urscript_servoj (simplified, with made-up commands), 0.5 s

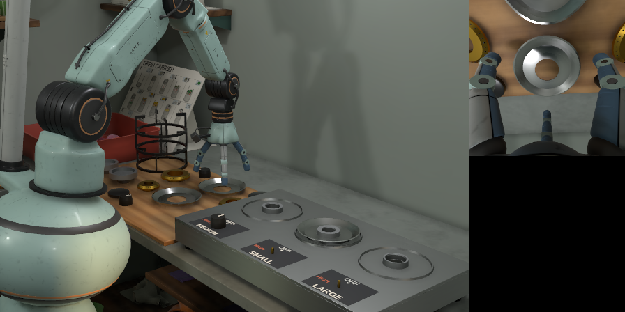R joints -17 40 95 -4 38 -36, 490 159 65, 0 -1 -100, 55 83 -1, 142, tips 0 -85 146, 73 43 145, -73 42 145. Torso joints 276. Base. Camera -638 -1339 673, 59 75 -29, 79 -61 1
servoj([-0.3026, 0.6940, 1.6651, -0.0782, 0.6578, -0.6240])
rq_move(0)
set_thumb([0.000, -0.085, 0.146])
set_index([0.073, 0.043, 0.145])
set_middle([-0.073, 0.042, 0.145])
set_torso([0.276])
set_base([0.000, 0.000, 0.0000])

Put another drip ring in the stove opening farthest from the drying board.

servoj([-0.2965, 0.7499, 1.6594, -0.0671, 0.6073, -0.6368])
rq_move(3)
set_thumb([0.000, -0.080, 0.147])
set_index([0.069, 0.039, 0.147])
set_middle([-0.069, 0.039, 0.147])
